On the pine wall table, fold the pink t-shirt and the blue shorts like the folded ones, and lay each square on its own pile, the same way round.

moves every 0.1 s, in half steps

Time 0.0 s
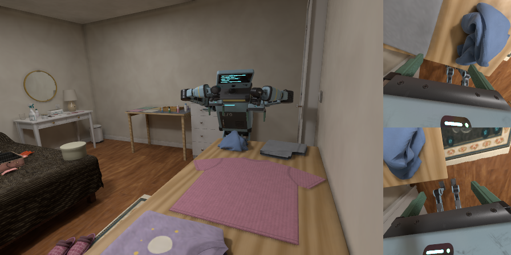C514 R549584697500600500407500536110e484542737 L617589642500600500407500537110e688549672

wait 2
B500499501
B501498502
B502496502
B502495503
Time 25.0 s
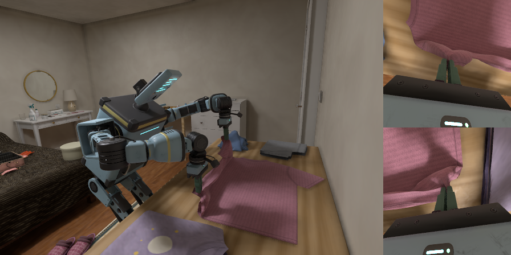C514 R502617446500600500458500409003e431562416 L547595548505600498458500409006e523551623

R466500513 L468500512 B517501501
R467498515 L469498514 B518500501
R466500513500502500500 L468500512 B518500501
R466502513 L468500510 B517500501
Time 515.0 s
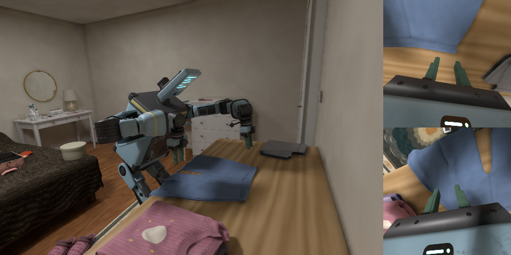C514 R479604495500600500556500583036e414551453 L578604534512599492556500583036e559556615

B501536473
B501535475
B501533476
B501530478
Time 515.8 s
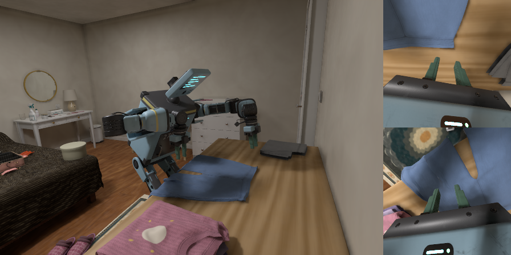C514 R481604510500600500566500575036e411551476 L584604536511599490566500575036e576556618

B500509494
hold
hold
hold
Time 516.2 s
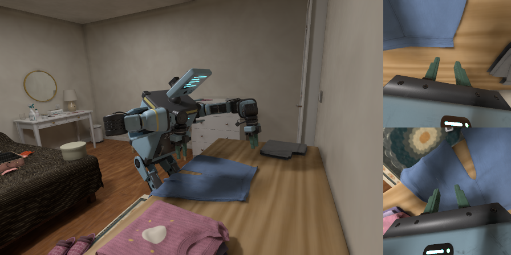C514 R481604511500600500567500574036e411551478 L585605536511599490567500574036e578556618

R506502515500498500500 L500502500500498500500
R515504533500496500500 L501506502
R521504543501496502500 L499510503500496500500
R523506549501494502500 L498510501500494500500
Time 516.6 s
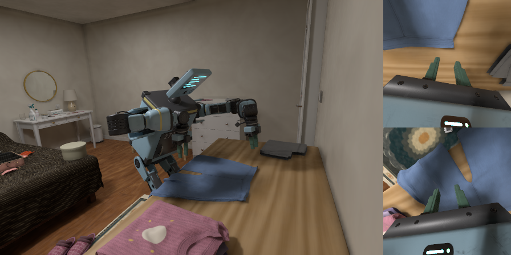C514 R484605517500600500565500576036e417550478 L585606536511599490566500575036e578556618

R525508555503494501500 L498510501499494498500
R527508560503492501500 L499512503499494498500
R531510565503492501500e574486514 L497514503500494500500
R534510571501492502500 L497514503500494500500
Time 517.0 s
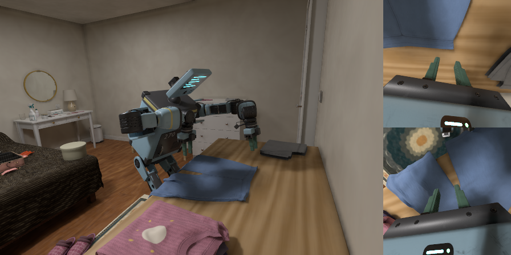C514 R490607530498600501561500579036e431548480 L584608536512599491562500578036e578557619

R533512575501492502500 L497514503499492498500
R535514579503490501500 L499514503499492498500
R535514581503490501500 L498516501500492500500
R536514583503490501500 L496516501500492500500
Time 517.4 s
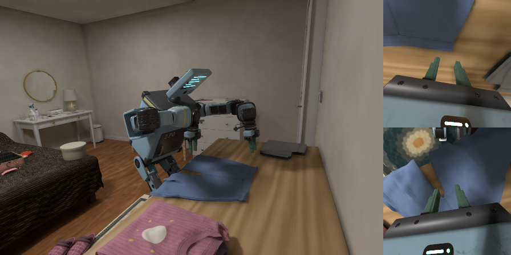C514 R498610546497600502555500583036e450547486 L584611537513599491557500582036e578558619

R536516583503492501500e584498545 L497516503500492500500
R535516581503492501500 L497516503497492499500
R531516580501494504500 L497516503497492499500
R527516582 L497516503500492500500
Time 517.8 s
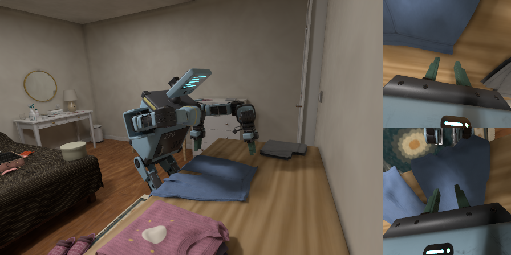C514 R505613564494600503550501586036e468548497 L583615537514599491552500585036e579560620

R524518579503498501500 L496516501500492500500
R520518576503498501500 L496514501499494498500
R516516571503498503500 L498512501499494498500
R515516567 L499512503500494500500
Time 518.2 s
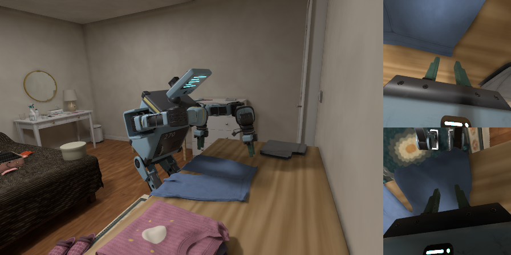C514 R509617581492600504549500587036e481550509 L582618538515599492548500588036e579561619

R512516560503498501500 L499512503500494500500
R510514554e530502544 L499510503500494500500
R509510546 L498508501500496500500
R508508538501498502500 L498506501500496500500
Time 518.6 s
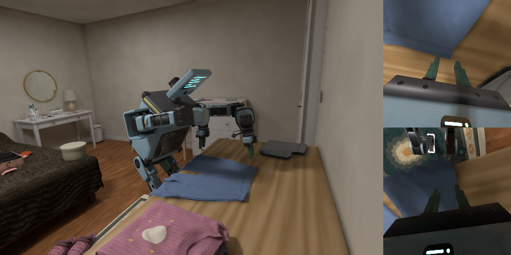C514 R512620593492600505548500587036e488552519 L582620538515599493544500590036e579563619

R504506522
hold
R500500500
hold
hold
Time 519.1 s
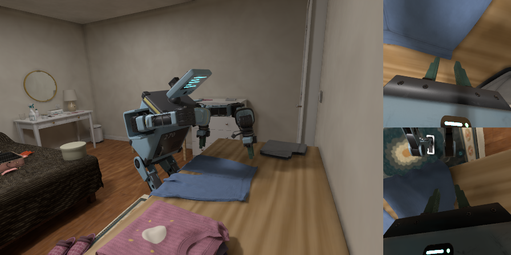C514 R512621595491599505548500588036e490552521 L582621538515599493543500590036e579563619

hold
R498506505 L503506503
R495512510 L506514504
R492518514500498500500 L511520506
R492522514500496500500 L511522506
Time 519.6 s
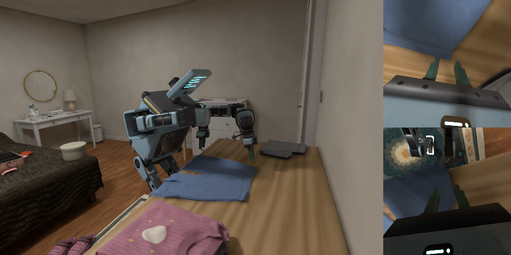C514 R511623597491599505547500588036e491554523 L583623539515599493543500590036e579564620

R492526514500496500500 L511526506
R492528514500496500500 L510530505
R494528511500496500500 L508530505
R497530508500496500500e506532504 L506530504
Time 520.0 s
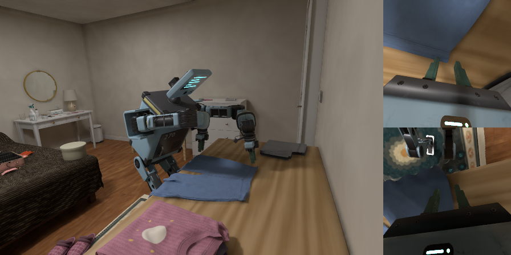C514 R510629600490599505545500589036e493557525 L585629540515599493543500590036e580567621

R500530504e504546499 L503530501
R499528503e502538499 L502528499
R500526500 L499528498
R500524500 L498524501
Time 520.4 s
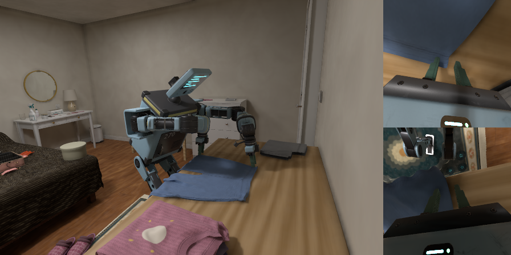C514 R510635601490599505544500590036e493564525 L586635540515599493543500590036e580570621

R500522500 L498520501
R500516500 L500516500
L500510500
R500508500
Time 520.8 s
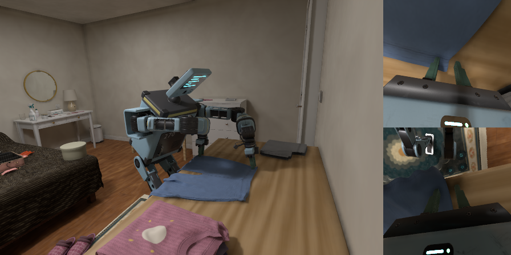C514 R510638601491599504544500590036e493565526 L586638540516598492543500590036e579571621

hold
hold
R499508498502500499497 L500506500500500500495
L499506498
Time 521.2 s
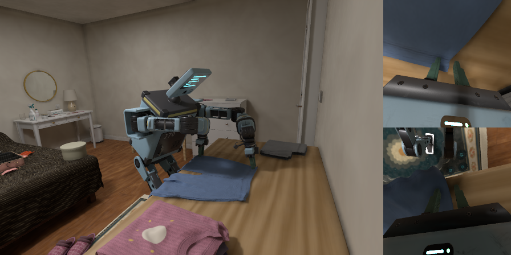C514 R510638600491600504544500590033e493565526 L585638540515598492543501590031e580571621

R499506496502500499494 L499506498502500499494
R498506494 L499504498
R498506494503500501494 L499504498502500499495
R497506493 L499506496
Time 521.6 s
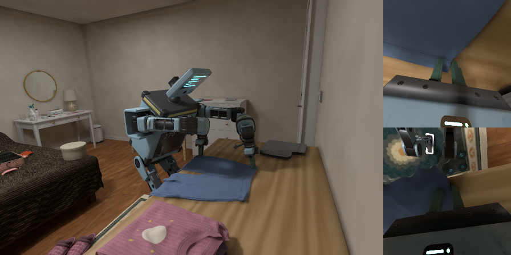C514 R509638600491599505544500590021e493565525 L585638539516598492543500590020e579571620

R498506494500500500493 L499506496502500499493
R497506493 L499504496
R498506494500500500494 L500504496500500500496
R497506493 L498506494
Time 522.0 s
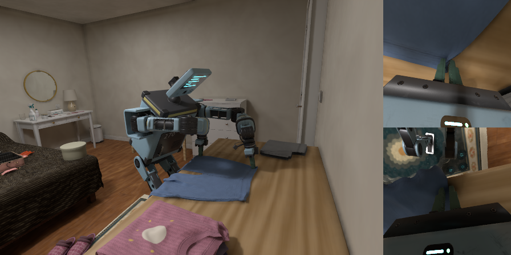C514 R509638599491600504543500590011e493565524 L585638539516598492543500590010e579571619

R497506493501500502495 L498506494500500500497
R496506491
R496506491 L499506496
R496506491 L498506494
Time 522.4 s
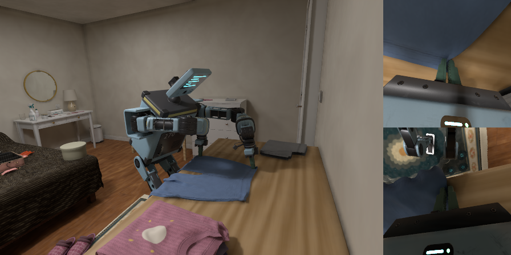C514 R508637598491599505543500590007e492565523 L584638538516598492543500590006e578572618

R497508493 L497506493
hold
hold
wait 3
R498498494 L500498500
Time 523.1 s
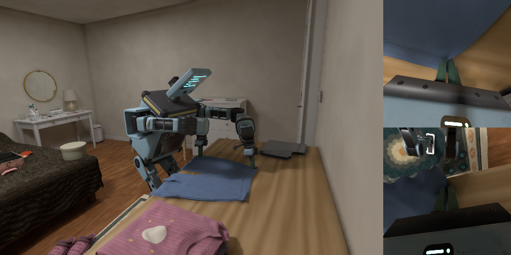C514 R508637597491599505543500590006e492565522 L584638537516598492543500590006e578572618

R498486494 L500490500
R500476496 L501482497
R499468496500500500495 L499476496500500500495
R498462494 L499472496
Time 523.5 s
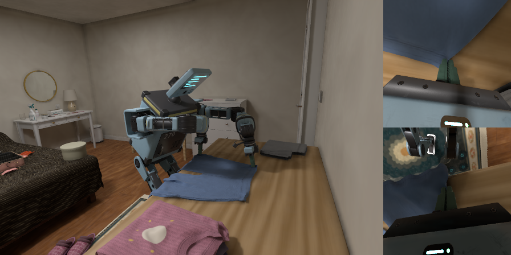C514 R508632596491599505543500590002e491563521 L584634537516598493543500590003e578570618

R497458493 L498468494
R497452493 L498466494
R498446488 L498466494
R495438481 L496466491
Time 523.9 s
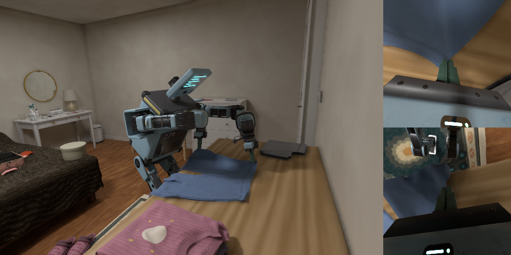C514 R507621594491599505543500590002e489557519 L583627536516598492543500590003e578567617

R490432474 L495464487
R485428467 L494462483
R482424460 L493462481
R480426454 L491464482
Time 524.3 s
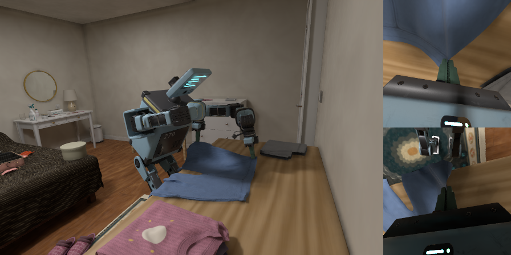C514 R504605586491599505543499590002e483549512 L582618532516598492543500590003e576563614

R479432450 L490466480
R481442450 L492470479
R479450452 L492472479
R479456452 L490474480
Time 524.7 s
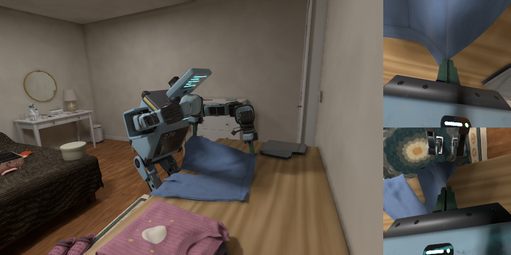C514 R499592576491599505543499590002e474544503 L580612528516598492543500590003e574560610

R479460452 L490476480
R479466452 L493480481
R482470453 L493482481
R484476457 L494484483
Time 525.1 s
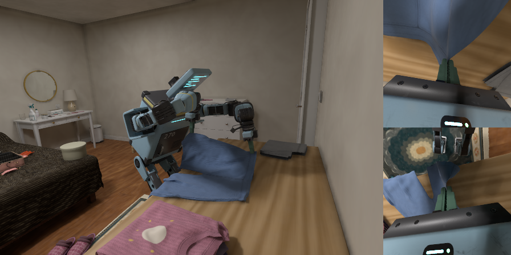C514 R495585565491599505543499590002e465542496 L578608524516598493543500590003e571558605

R482480460 L494488483
R485484465 L495490487
R487488471 L496492489
R494494483 L497494493
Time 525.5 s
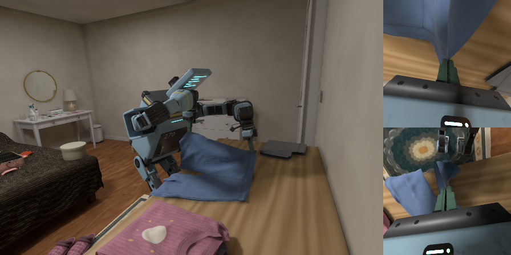C514 R492582558491599505543499590002e457542491 L577606521516598493543500590003e568557602

L499498498
hold
hold
hold
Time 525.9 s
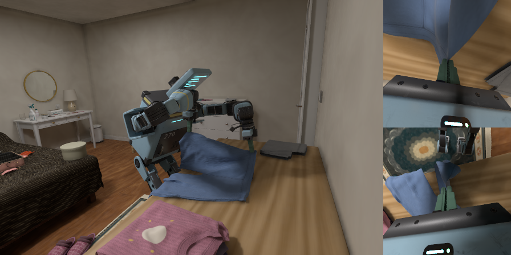C514 R492582558490599505543500590002e457542491 L577606521516598492543500590003e568556602

hold
hold
hold
hold
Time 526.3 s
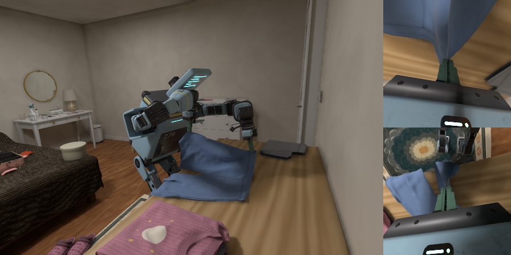C514 R492582558490599505543500590002e457542491 L577606521516598492543500590003e568556602

hold
hold
hold
hold
hold
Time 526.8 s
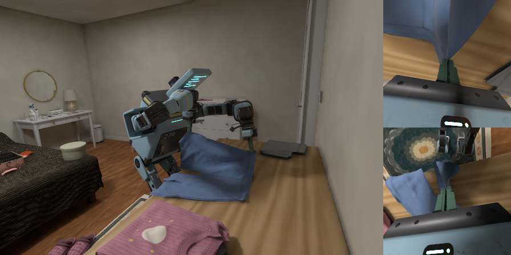C514 R492582558490599505543500590002e457542491 L577606521516598492543500590003e568556602

hold
hold
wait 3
B501498500
B502493500
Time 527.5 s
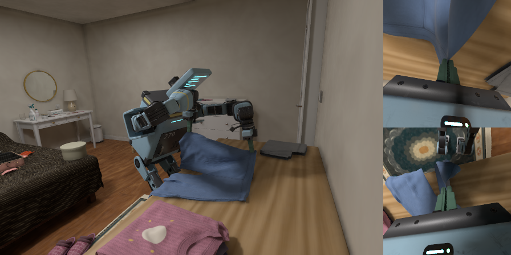C514 R492582558490599505543500590002e457542491 L577606520516598492543500590003e568556602

B504487500
B506481500
B508476500
B510471500
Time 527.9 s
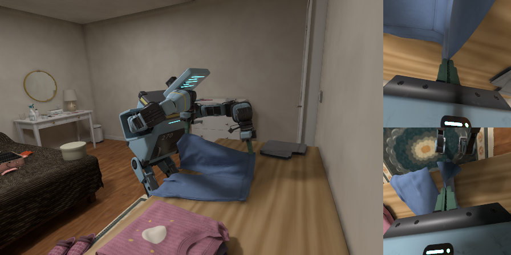C514 R488582550490599505543500590002e453542484 L573606512516598492543500590003e565556595

B511468500
B511466501
B512464501
B512464501
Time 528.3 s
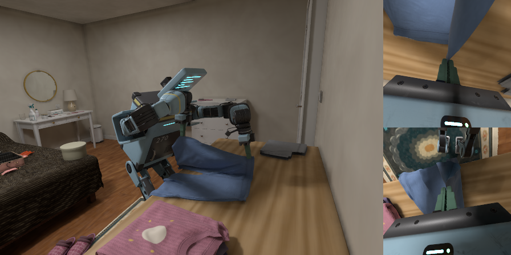C514 R482582535490599505543500590002e447542469 L566606498516598492543500590003e558556581

B511466500
B510468500
B510471500
B509474500
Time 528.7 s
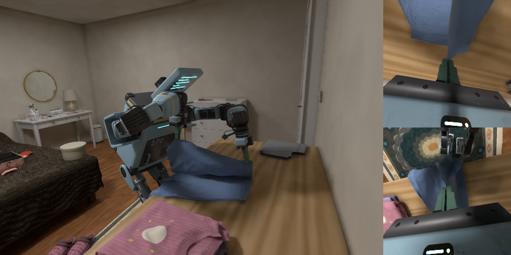C514 R476582522490599505543500590002e441542456 L561606485516598493543500590003e552556567

B507479500
B505485501
B503491501
hold
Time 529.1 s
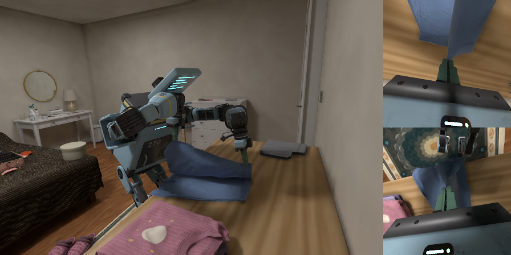C514 R473582516490599505543500590002e438542449 L558606479516598493543500590003e549556561

hold
hold
hold
hold
